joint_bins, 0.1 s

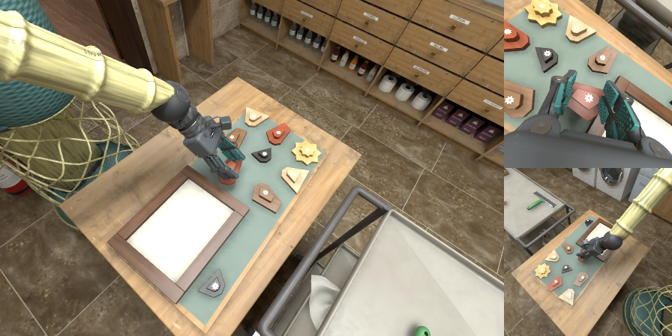R joints 131 15 33 112 -115 -35 -77, 803 -41 92, 60 6 -80, 10 -100 0, 49. Torso joints 595. Camera 945 -375 676, -13 51 -85, 93 36 7

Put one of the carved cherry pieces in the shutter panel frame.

132 135 126 136 123 128 128 88 128
